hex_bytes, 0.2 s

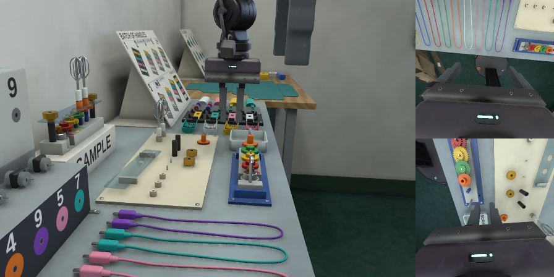R 53 181 763, 0 100 0, -100 0 10, 21. L 85 19 393, 0 100 0, 9 0 100, 110. Base. Camera 1082, 1 29 96, 100 -2 0

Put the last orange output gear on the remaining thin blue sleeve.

6099617F9800800800CC8803806801800800800000800800800
